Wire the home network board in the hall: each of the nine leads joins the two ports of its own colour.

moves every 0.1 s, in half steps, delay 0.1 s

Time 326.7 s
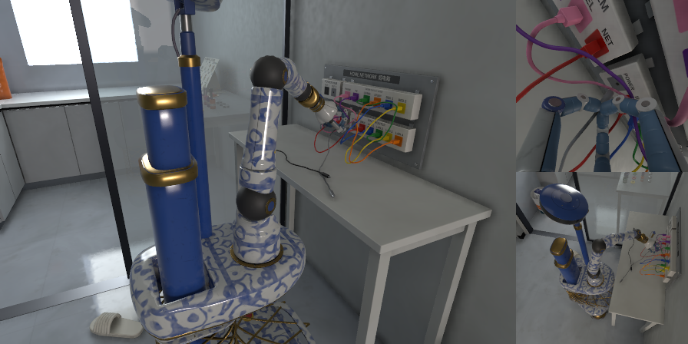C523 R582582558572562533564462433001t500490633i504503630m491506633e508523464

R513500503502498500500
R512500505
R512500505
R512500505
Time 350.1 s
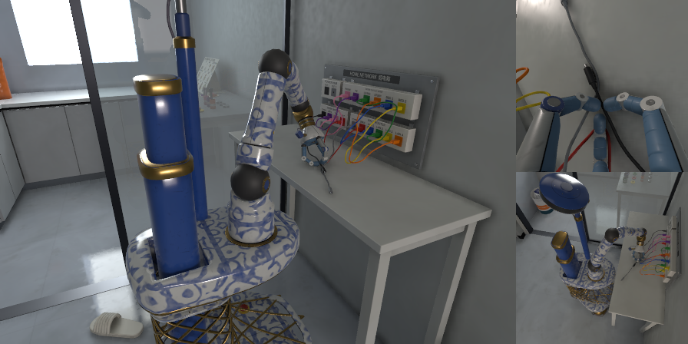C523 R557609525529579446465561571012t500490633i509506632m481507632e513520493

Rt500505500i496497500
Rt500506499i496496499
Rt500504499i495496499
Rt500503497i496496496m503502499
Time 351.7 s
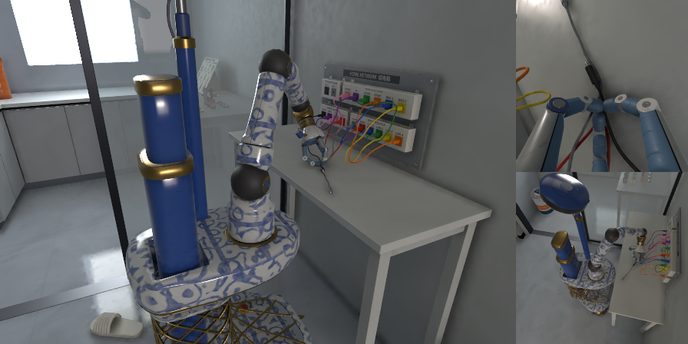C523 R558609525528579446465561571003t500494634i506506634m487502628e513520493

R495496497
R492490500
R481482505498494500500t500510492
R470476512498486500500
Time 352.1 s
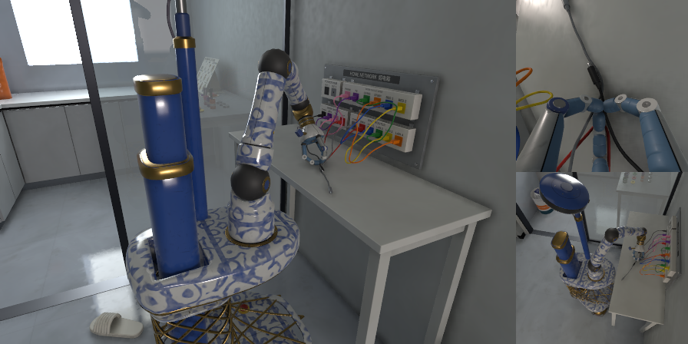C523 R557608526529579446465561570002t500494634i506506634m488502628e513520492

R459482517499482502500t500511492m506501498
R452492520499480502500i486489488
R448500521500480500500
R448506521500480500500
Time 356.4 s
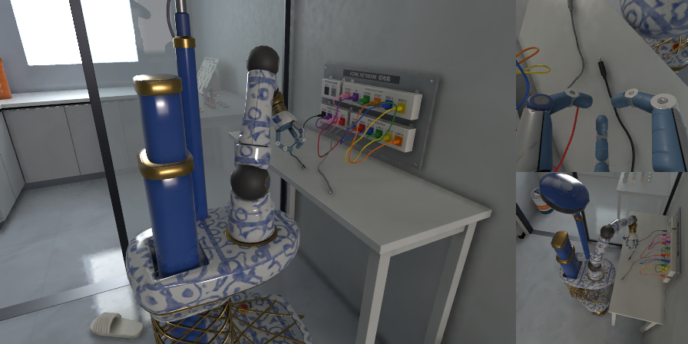C523 R536597538541579454448562559030t500477632i520511632m480511632e504517491

R500466500e500464502
R500480500e500478500
hold
hold
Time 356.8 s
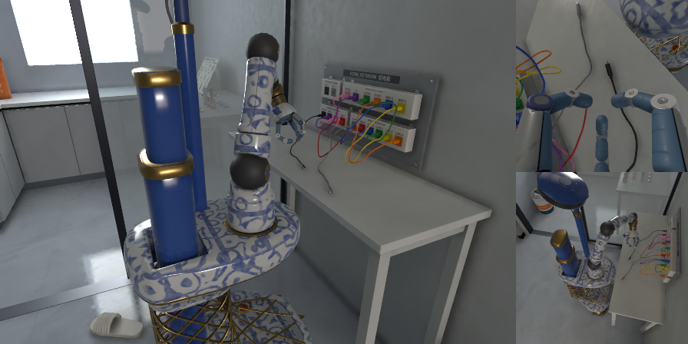C523 R536590538541579454448562559030t500477632i520511632m480511632e504509492

hold
hold
R501506496500508500500t500504500i497499500m503499500
R501514489500518502500t500506500i496498500m504498500
R504526483500530502500i496498500
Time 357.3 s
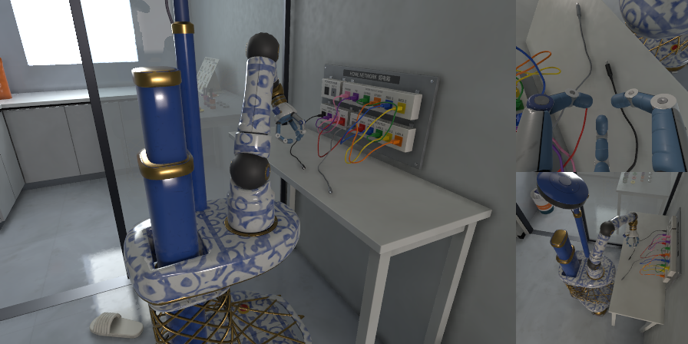C523 R536590538540579453449562560029t500477632i520511632m480511632e504509492

R505534480500536500500t500504500i496498500m504498500
R504530484500530500500t500503500i496498500m504498500
R503518489500520500500t500500499i498499499m502499499
R502508493500510500500t500506496i490494493m510494493
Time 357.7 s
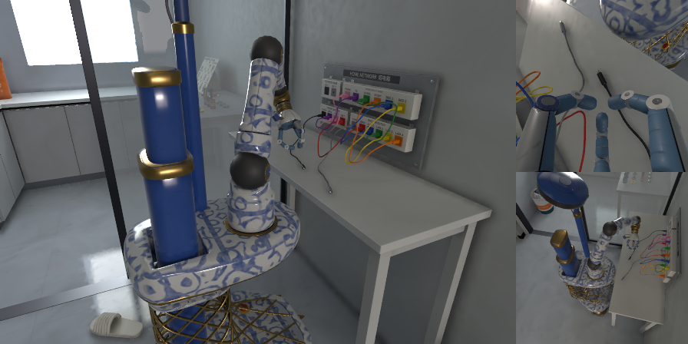C523 R536597534529579445463562570018t500483632i515509632m485509632e507512495

R500504498500506500500t500500499i498499499m501499499
Rt500506497i492495495m508495495
Rt500499503i503502504m497502504
Rt500502500i498499500m503499500
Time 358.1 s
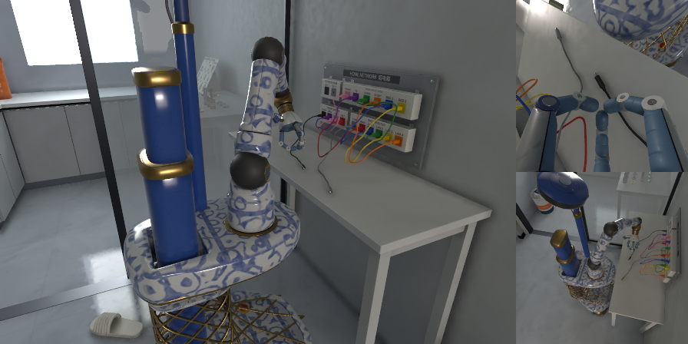C523 R536598533526579444468562572008t500486630i509505629m490506629e508512496

Rt500497503i505503504m496503504
R501500498t500496501i505503502m495503502
R506508490t500495501i506503502m494503502
R510516481500502500500t500497501i504502501
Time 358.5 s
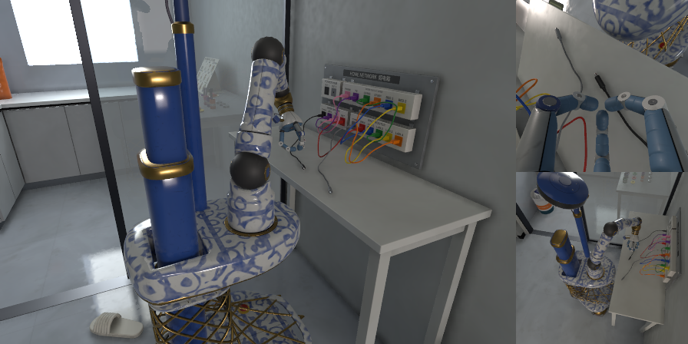C523 R537598533526579444467562572014t500485632i512507632m488508632e508512496

R514526474500506500500
R515530469500506500500
R514528474500506500500
R510524481
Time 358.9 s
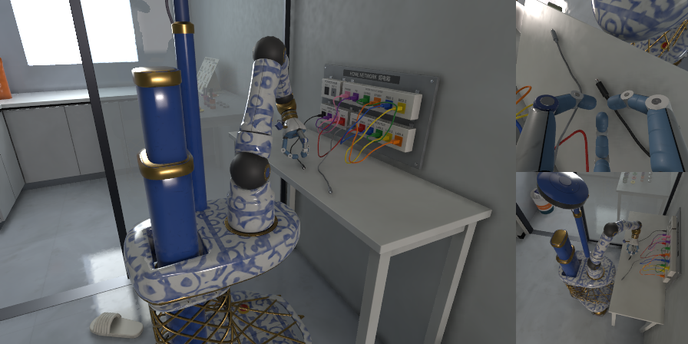C523 R540604527524579443470562573019t500482633i515509633m485509633e509512495

R505524488500502502500
R504522491
R502518491
R500512492
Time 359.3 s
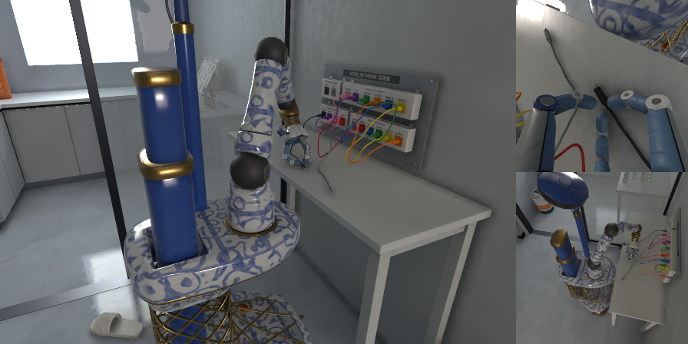C523 R541609525522579443471562573019t500482633i515509633m485509633e510512496

R500506494
hold
hold
hold
R500506498t500506500i496499501m504499501
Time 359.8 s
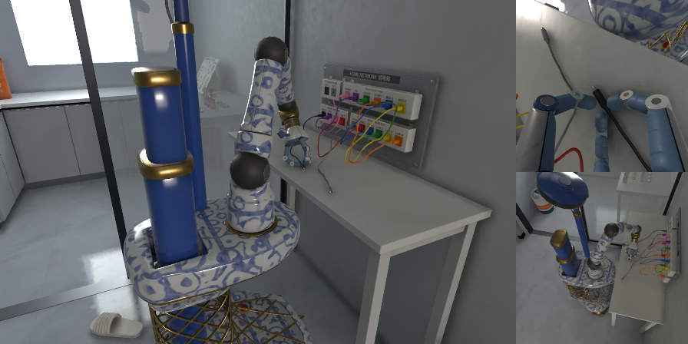C523 R541609524522579443471561574018t500482633i515508632m485508632e510512495

R500508498
R500510498i496499501m504499501
Rt500505500i495499500m505499500
Rt500500499i499501500m505499500
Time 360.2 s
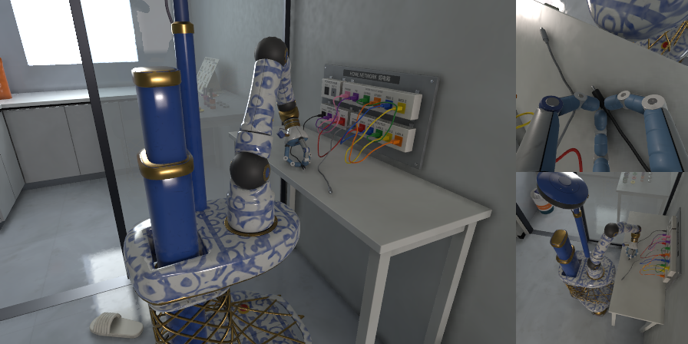C523 R540610524522579443471561574011t500487633i512505633m488505633e510512495

Rm505499500
R503506497t500502499i497500499m502500499
R501502496t500504498i493499497m505500497
R501494496t500505498i492499496m505500496
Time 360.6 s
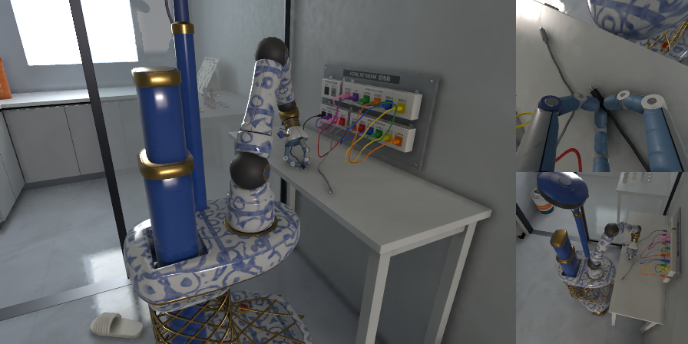C523 R541610524522579443470561574008t500488632i512505633m491503633e510512495

R501486498i492497495m506498495
R502478500t500503499i492496495m508497494
R500472500m508496494
R500476500t500503499i492497495m508497495
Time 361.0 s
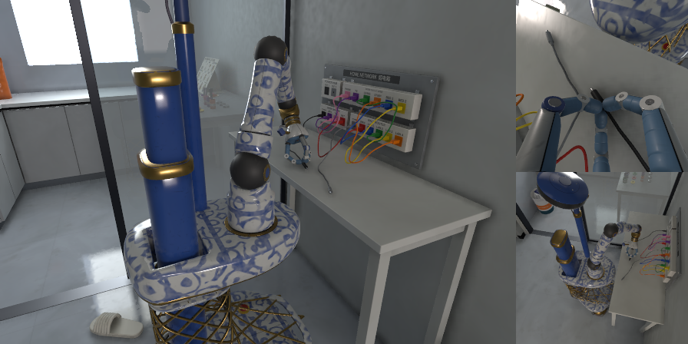C523 R541607524522579443471561573003t500492630i510504632m491503632e510511494

R500482500
R500492500
Ri491497494m509497494
Rt500503499i491496494
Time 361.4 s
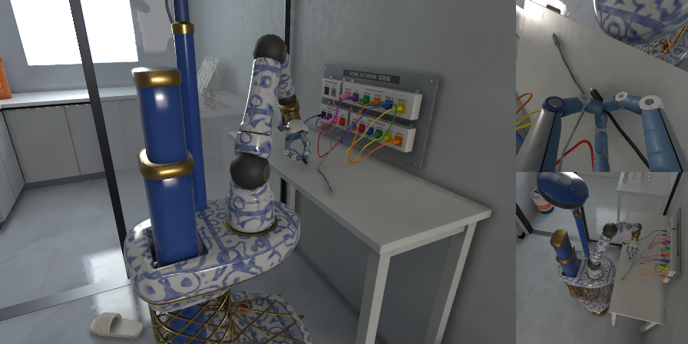C523 R541603524522579443471561573003t500493630i510504632m491504632e509510492

Rm509496494
R500498502t500503498m510496493
R499490513500492500500t500503498i490496493
R496480526502482500500t500504498
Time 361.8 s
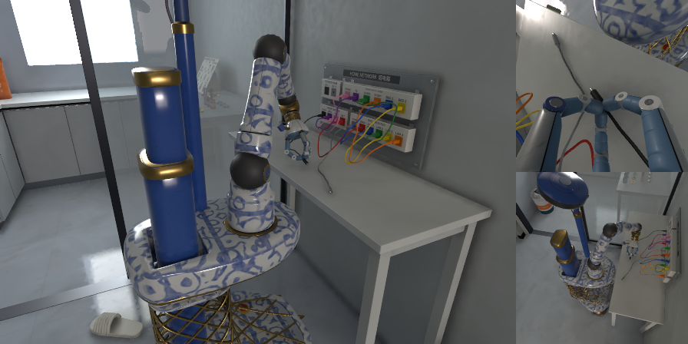C523 R541603524523579443470561573002t500493630i510504633m491504633e509510492

R492464549504466501500
R491450570505452503500
R488442583505444503500i489495492m511495492
R489438587503440503500t500505497i488494491m512494491
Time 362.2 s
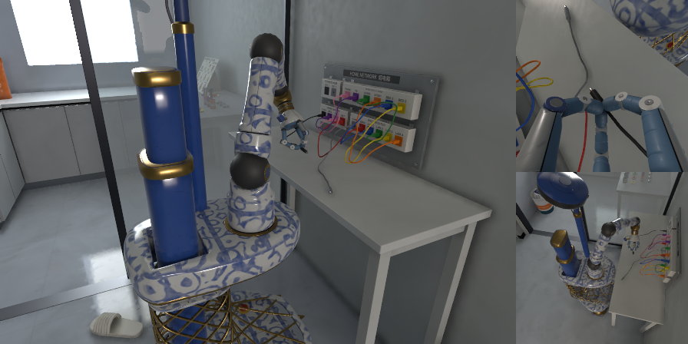C523 R539595536536581454450559564002t500493630i510504633m491504633e507510492

R490436591500438500500
R491438595500438498500
R497440596499438494500
R505442594498438492500
